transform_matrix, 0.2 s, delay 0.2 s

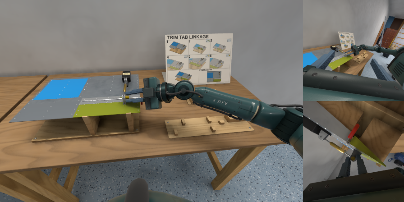R 508 44 142, 28 91 -30, -70 -2 -71, 19. L 297 298 316, 57 -82 -7, -82 -58 1, 110. Base. Head -5 40. Camera 114 -7 447, 76 -7 -64, -9 -100 0
right matrix: 0.656 -0.702 0.276 0.508 -0.409 -0.023 0.912 0.044 -0.634 -0.712 -0.303 0.142; gripper: 0.019
left matrix: 0.049 -0.817 0.574 0.297 -0.050 -0.576 -0.816 0.298 0.998 0.012 -0.070 0.316; gripper: 0.110
base: 0.000 0.000 0.000
head: -0.086 0.697

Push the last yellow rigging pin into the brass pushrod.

right matrix: 0.677 -0.686 0.268 0.506 -0.426 -0.068 0.902 0.006 -0.600 -0.725 -0.339 0.145; gripper: 0.025
